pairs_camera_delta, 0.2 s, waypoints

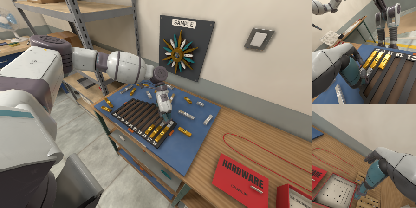R 606 207 217, 0 72 70, 63 -54 56, 119, tips 21 -14 152, 30 130 154, 6 130 155. L 44 92 686, 5 79 61, -35 -56 75, 9, tips 24 -37 133, 26 -79 135, 9 -55 92. Base. Head 39 44. Camera 619, 0 -72 -70

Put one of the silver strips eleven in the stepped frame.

R: position x=+0 y=+0 z=+0 rotation rx=+0.1 ry=-0.1 rz=+0.1 | L: position x=+29 y=-11 z=+11 rotation rx=+0.5 ry=+7.2 rz=+7.7 grip=+1 thumb thumb_x=+0 thumb_y=-1 thumb_z=+0 index index_x=+0 index_y=+0 index_z=+0 middle middle_x=+0 middle_y=+0 middle_z=+1 | base forward=+0 left=+0 turn_left=+0.0
